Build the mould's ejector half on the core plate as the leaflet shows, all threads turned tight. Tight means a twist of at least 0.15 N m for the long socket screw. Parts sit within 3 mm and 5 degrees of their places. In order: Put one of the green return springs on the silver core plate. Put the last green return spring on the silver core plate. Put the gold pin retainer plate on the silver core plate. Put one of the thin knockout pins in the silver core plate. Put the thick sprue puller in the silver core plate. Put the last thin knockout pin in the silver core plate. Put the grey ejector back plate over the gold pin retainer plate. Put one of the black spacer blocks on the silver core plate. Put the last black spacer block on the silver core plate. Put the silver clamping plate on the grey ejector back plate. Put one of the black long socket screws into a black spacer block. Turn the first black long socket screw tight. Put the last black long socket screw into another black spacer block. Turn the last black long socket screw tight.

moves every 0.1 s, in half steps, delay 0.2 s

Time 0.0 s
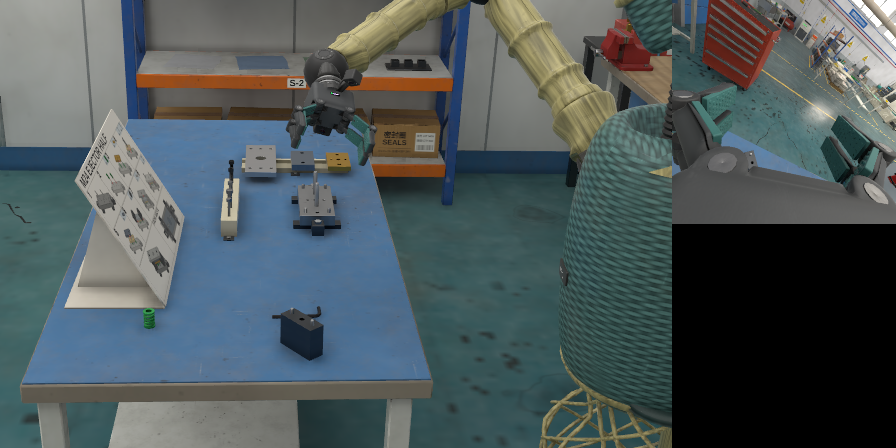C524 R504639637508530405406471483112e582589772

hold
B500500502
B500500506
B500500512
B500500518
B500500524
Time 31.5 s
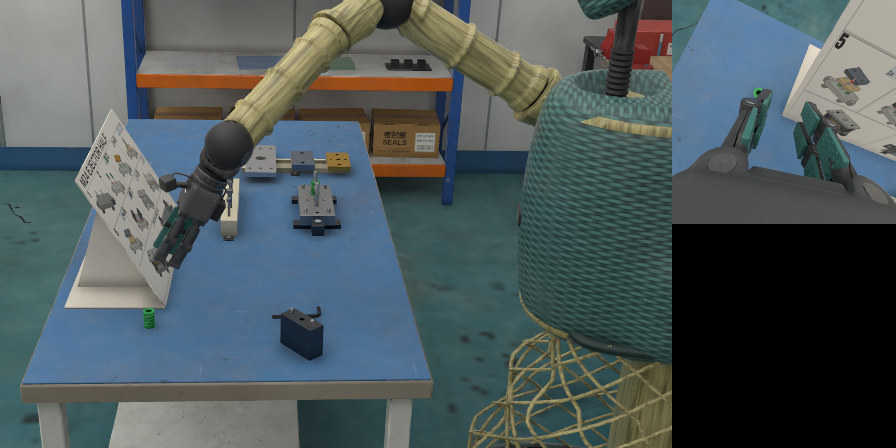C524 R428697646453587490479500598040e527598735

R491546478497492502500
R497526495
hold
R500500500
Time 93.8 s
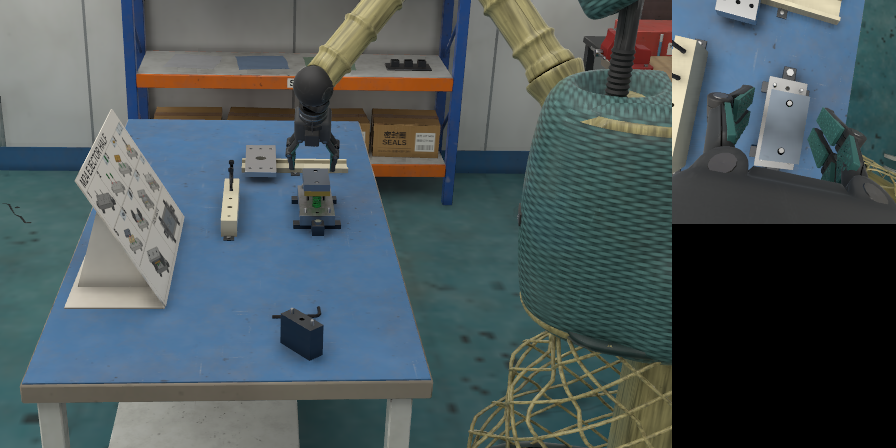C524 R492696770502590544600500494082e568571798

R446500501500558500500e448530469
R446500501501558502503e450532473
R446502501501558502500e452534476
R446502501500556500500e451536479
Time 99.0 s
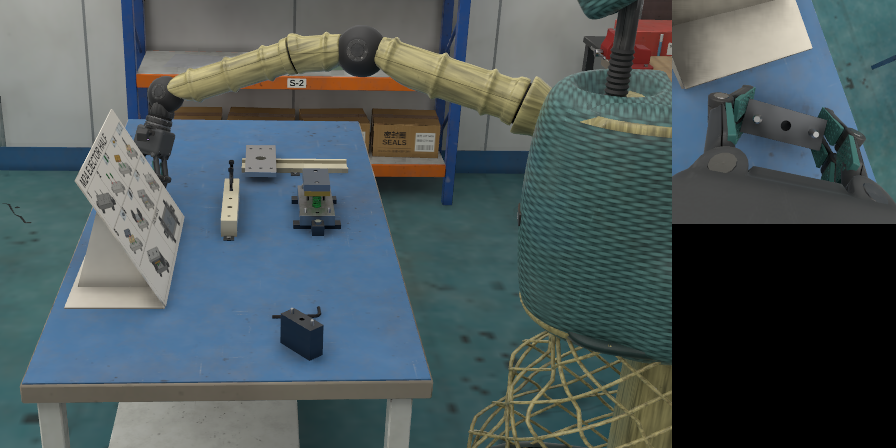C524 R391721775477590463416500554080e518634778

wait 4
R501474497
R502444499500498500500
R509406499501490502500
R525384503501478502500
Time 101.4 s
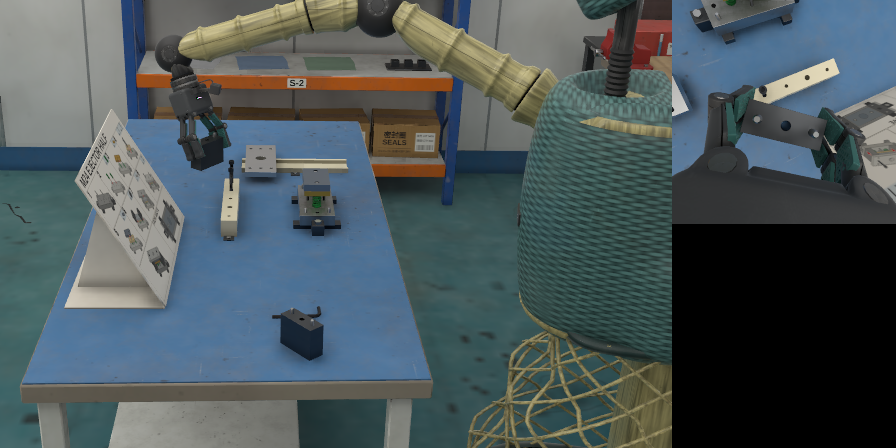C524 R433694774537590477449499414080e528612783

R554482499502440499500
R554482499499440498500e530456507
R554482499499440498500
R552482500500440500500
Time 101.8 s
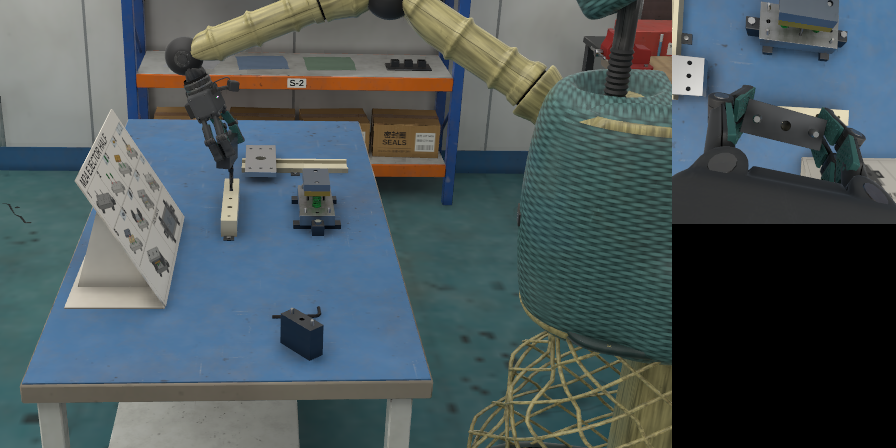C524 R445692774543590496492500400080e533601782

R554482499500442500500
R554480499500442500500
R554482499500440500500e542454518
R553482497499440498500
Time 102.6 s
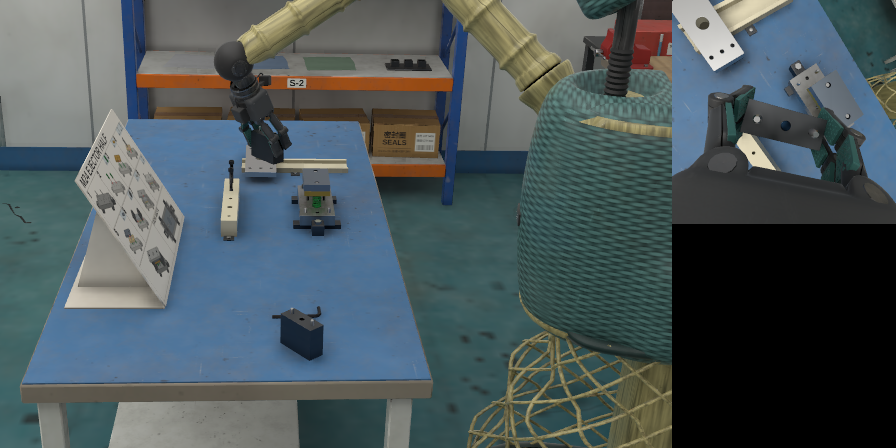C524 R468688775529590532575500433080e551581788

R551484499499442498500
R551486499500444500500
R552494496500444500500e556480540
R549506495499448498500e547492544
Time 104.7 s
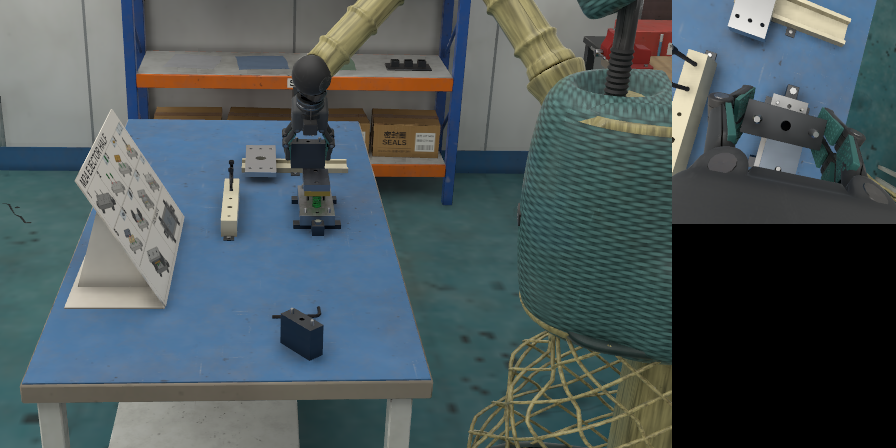C524 R490694778497590543600500508080e574571805

R516498530
R507512512500500500500
R502528496
R502540492e473518498
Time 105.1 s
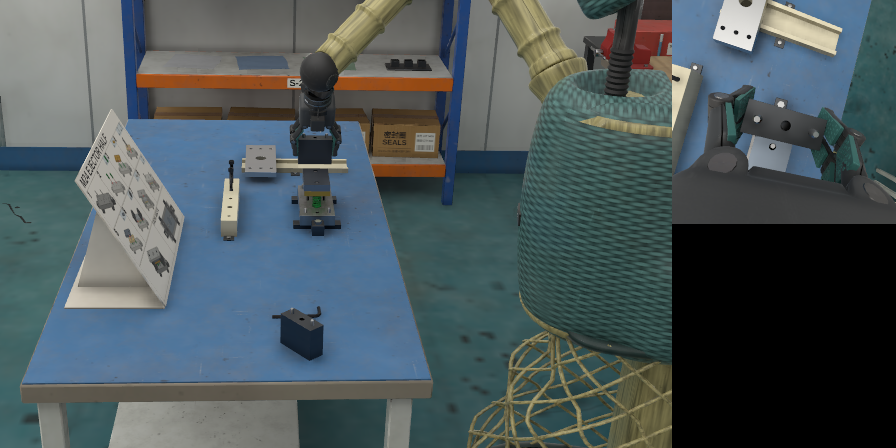C524 R494695788497590543600500508080e580572812

R502544492
R503534493
R503520493
R503506493
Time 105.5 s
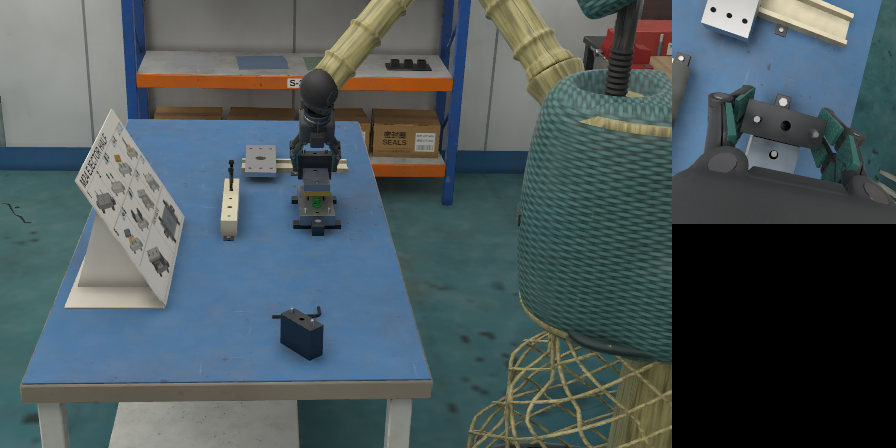C524 R494706787497590543600500508080e574576812

R500502493
R500500496
R501500497
R502502496
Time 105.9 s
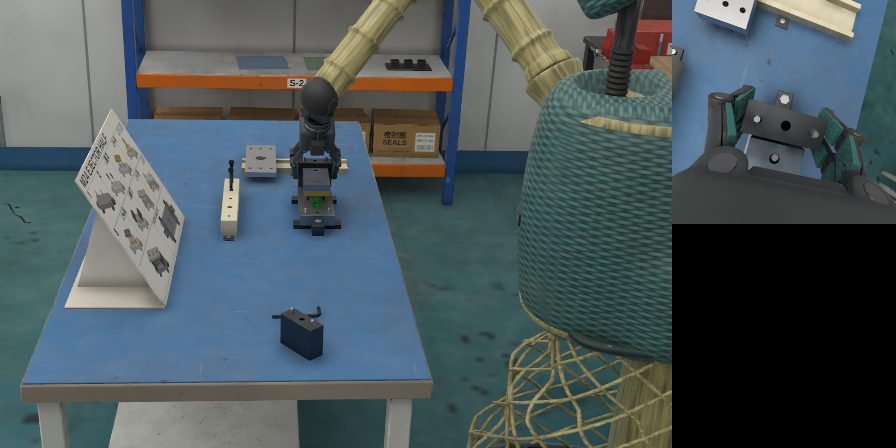C524 R494709786497590543600500508080e572577811

R502504496
hold
hold
hold
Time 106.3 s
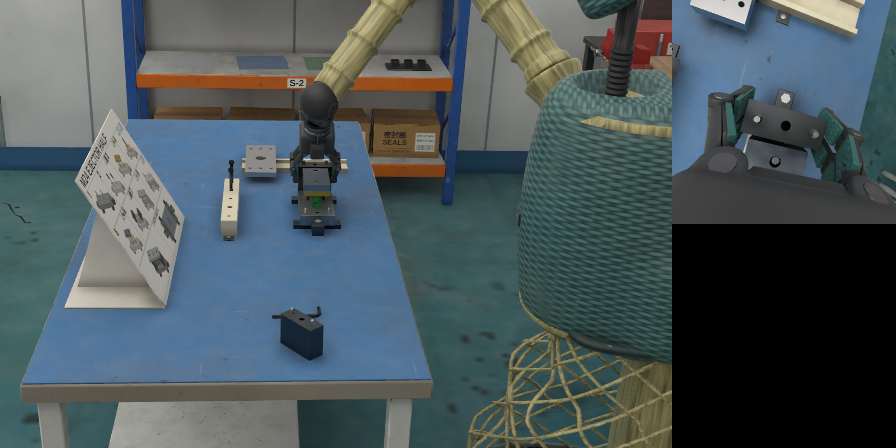C524 R494711786497590543600500508080e570578810

R500500500500500500520
hold
hold
hold
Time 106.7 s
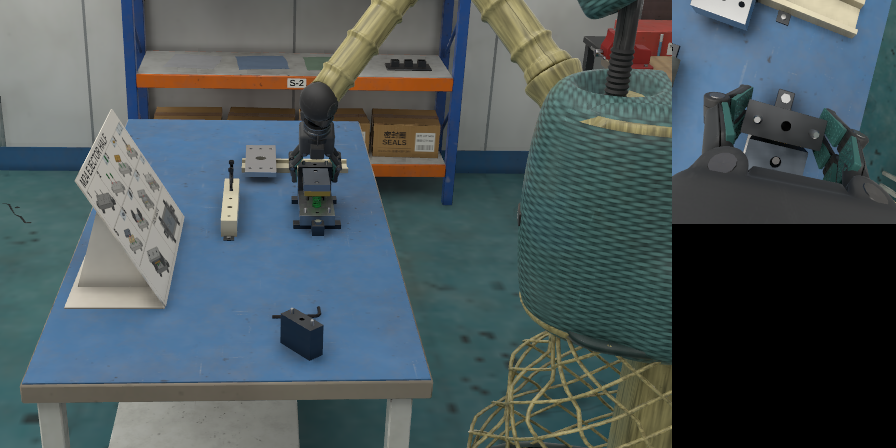C524 R494711786497590543600500508093e570578810

hold
R502500499
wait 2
R500472500e518492505
R500444493500498500500e532480506
R500434467500488500500e529472494
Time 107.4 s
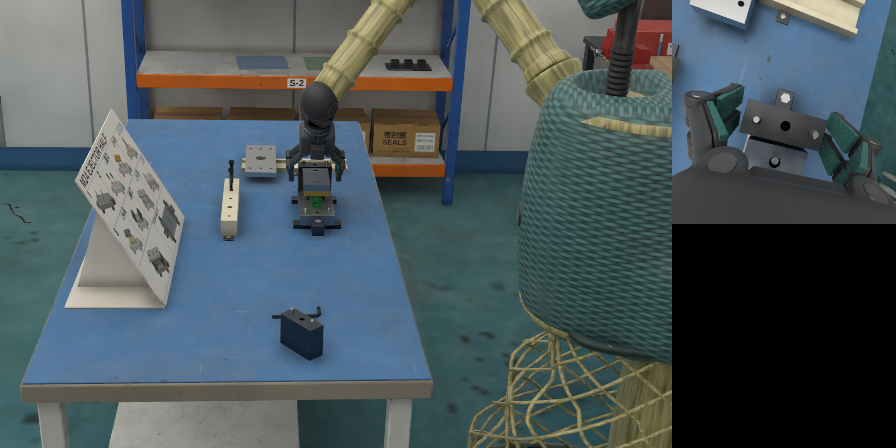C524 R494711786497590543600500508100e570578810

R500442436500476500500e518472479
R497466409502466499500e500478469
R498490400500460500500e484486463
R498502395500458500500e477490460
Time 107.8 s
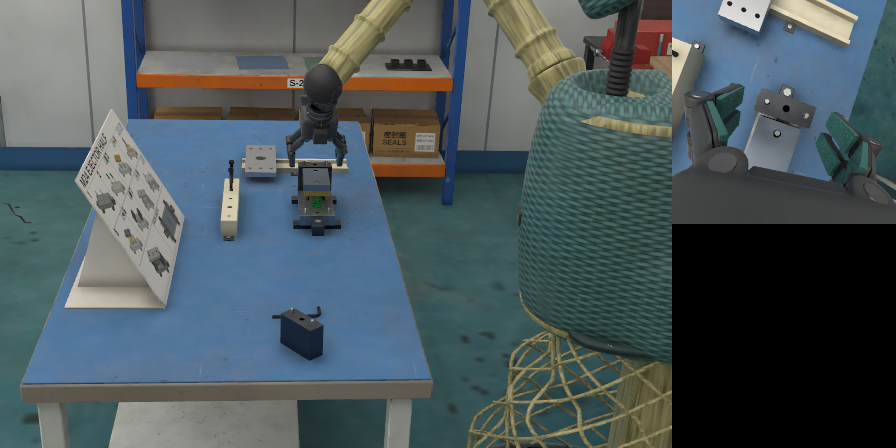C524 R494699779492590542598500518100e576573809

R498502392500458500500e474492459
R497500391500458500500e474492459
R497500391497458499500e474494459
R497502391497456499500e473498460
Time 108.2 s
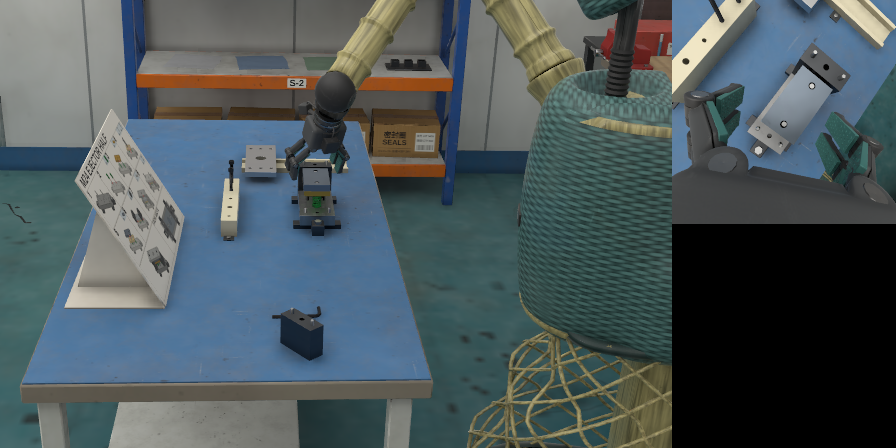C524 R494697756480590539588500547100e571570800

R498502388498456501500e472500459
R499500390498458501500e472502459
R499500390498458501500e472502459
R497502391498456501500e470506460
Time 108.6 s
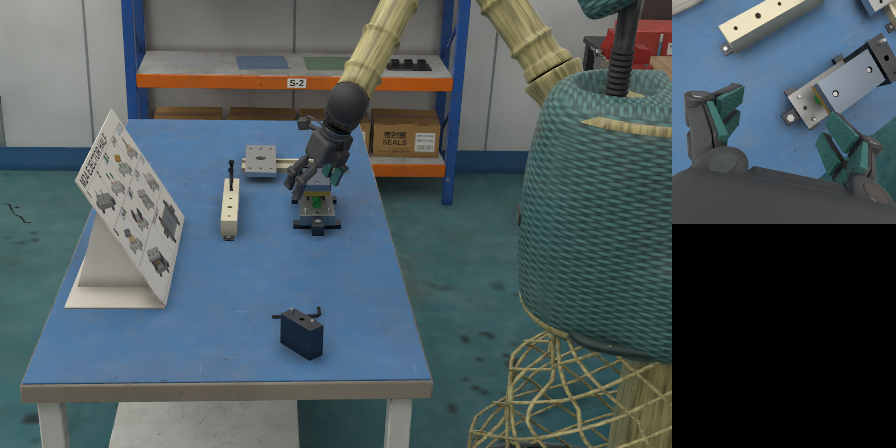C524 R493697732468590530568500573100e565569790

R497502391497456499500e470508460
R497500391499458498500e470510460
R499500390500458500500e469512458
R499502390498456501500e469514458
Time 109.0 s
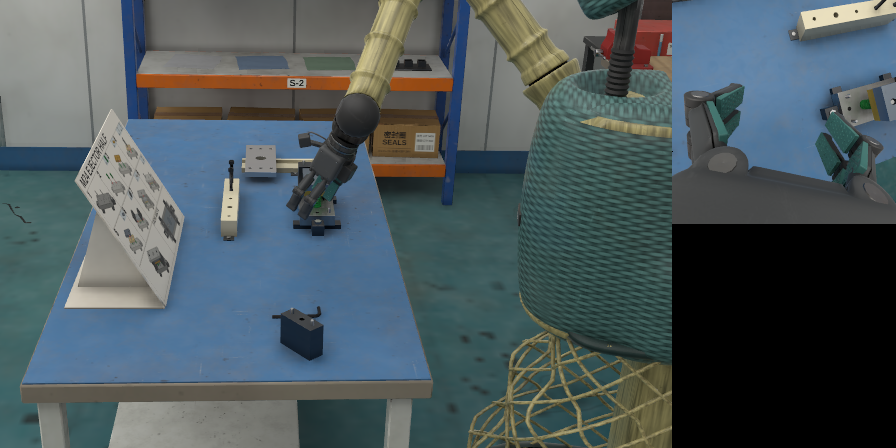C524 R493697711461590520544500590100e559569779

R497502391497456499500e470514460
R497502391497456499500e467518459
R496500389498458501500e466522460
R498500388498458501500e466524460
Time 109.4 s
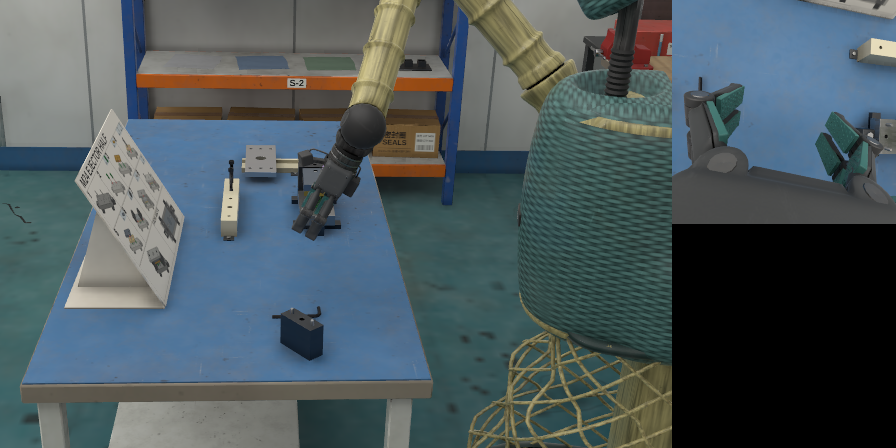C524 R493697686457590506513499599100e552572769

R499500390497456499500e466528460
R499500390497456499500e464530461
R497502391498458501500e463534460
R497502391498458501500e463538460
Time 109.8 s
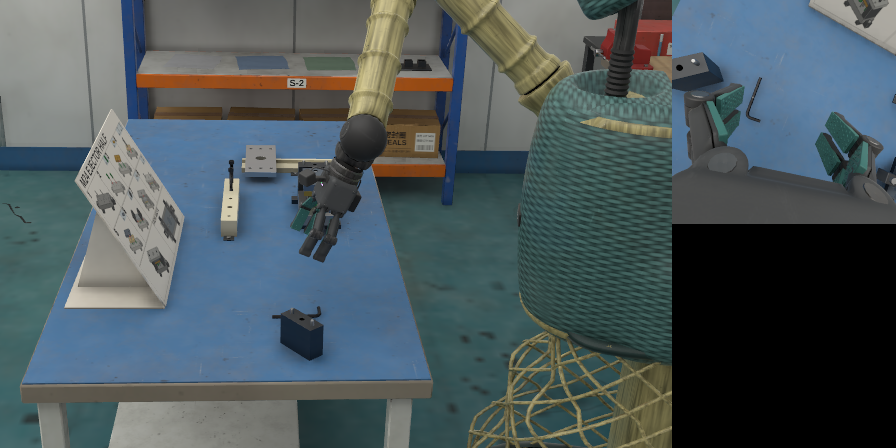C524 R493697659458590490476499597100e545577759

R499500390497456499500e463542460
R498500392497458499500e461546461
R498504400498462501500e461550461
R497516428497472502500e471542469
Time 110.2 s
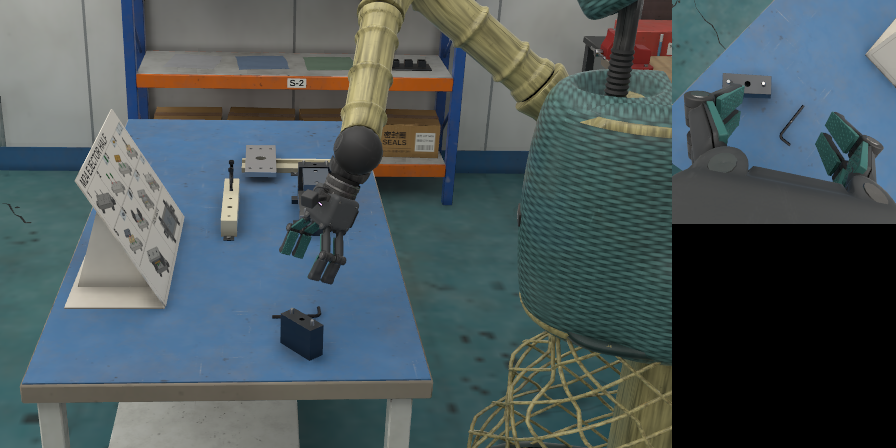C524 R493697635463590477446499584100e537585749

R499524458497484502500e480530480
R499518484498492501500e487518491
Re496506498
hold
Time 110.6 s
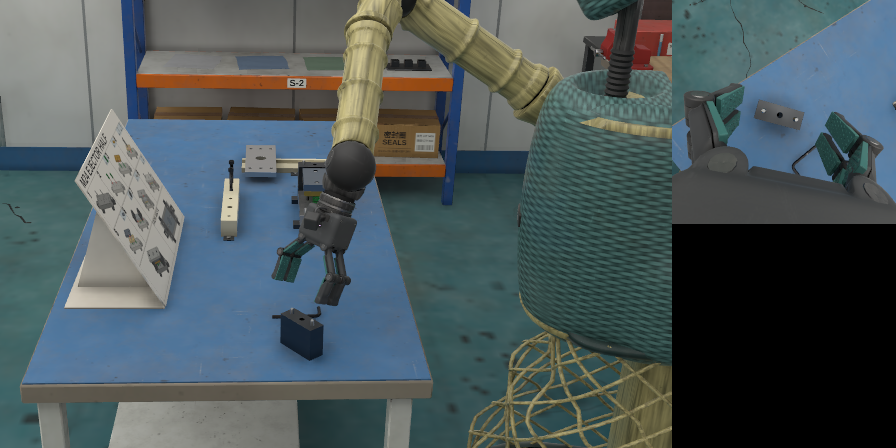C524 R493700619468590469429499571100e530593741

hold
hold
hold
R498500501
R497500502
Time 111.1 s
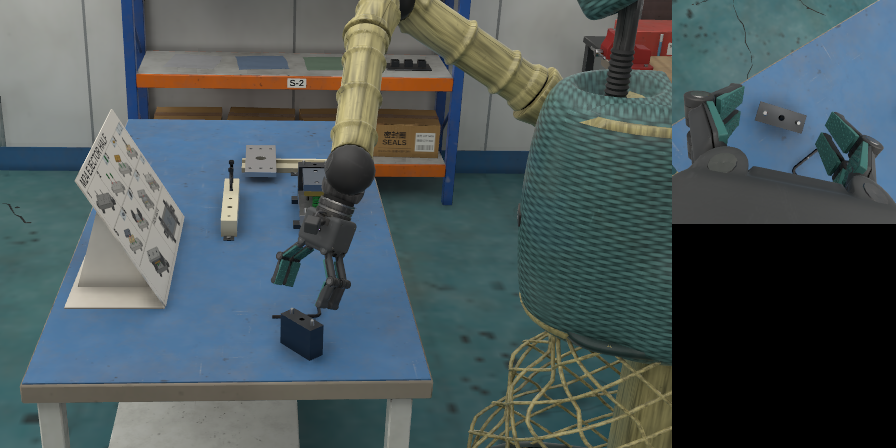C524 R493701618469590469429500570100e530594741

hold
hold
hold
R496528498500502500500
R493556497499504498500
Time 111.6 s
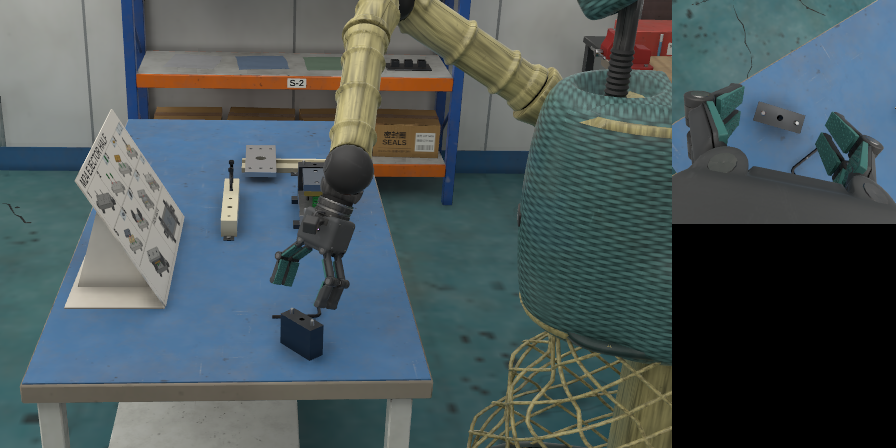C524 R493701618469590468429500570100e530594741

R493570497499504498500e482528476
R496568500e483528477
R502554499e488522481
R502534499e493516488
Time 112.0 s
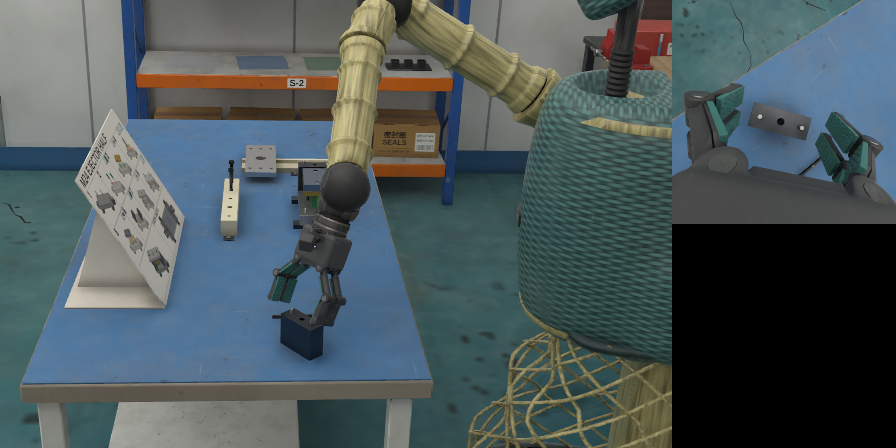C524 R491711618469590469430501572100e527598737

R502516499
hold
hold
hold
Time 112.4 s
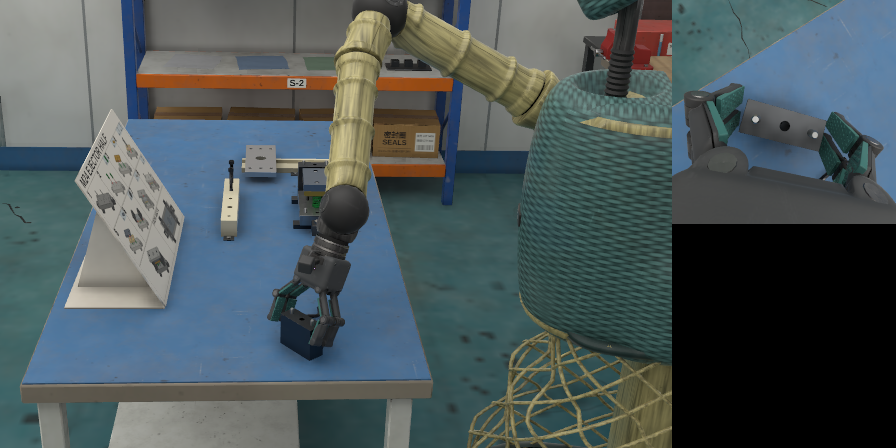C524 R492720618469590469430501572100e525602734

R500500500500500500460
R500498500500500500460
R500498500500500500460
R500500500500500500460
R500500500500500500490
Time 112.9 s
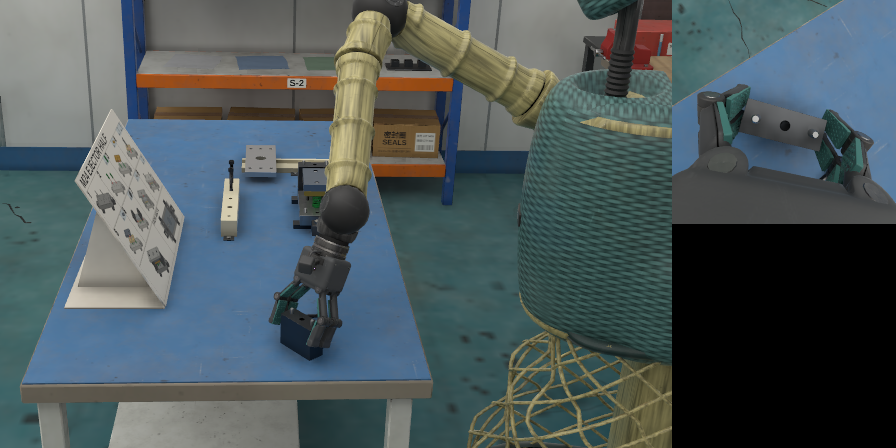C524 R492720618469590469430501572080e525602734

R500500500500500500490
R500500500500500500490
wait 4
R499478506500502500500
R500454514500508500500
R503440546500526500500e530448529
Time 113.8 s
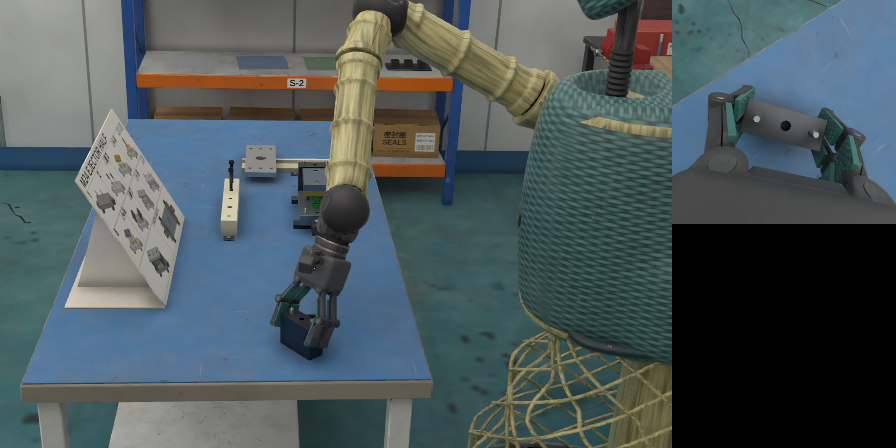C524 R492720618469590469431501572080e525602734

R506440581501542502500e538436538
R506454600499552503500e542436537
R505468606500556500500
R505476606500556500500
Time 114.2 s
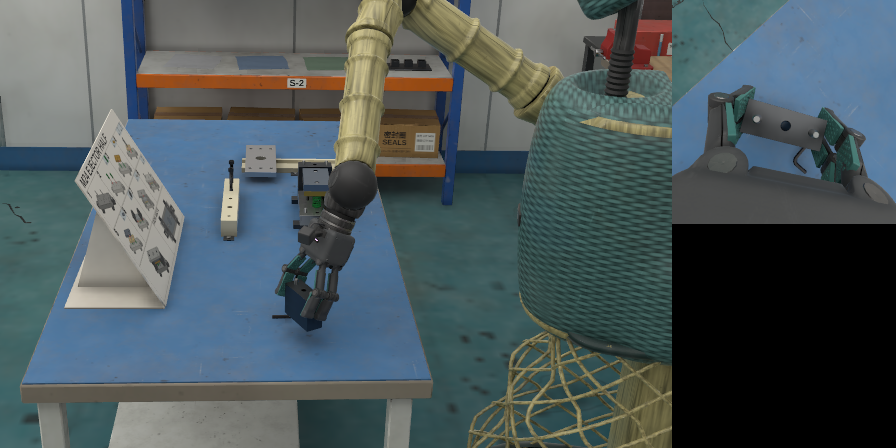C524 R492710631462590477449500586080e531592740

R506472607500558500500e539456532
R507472609502558499500e536462531
R504474608502556499500e536464531
R506474607501558502500e536466531
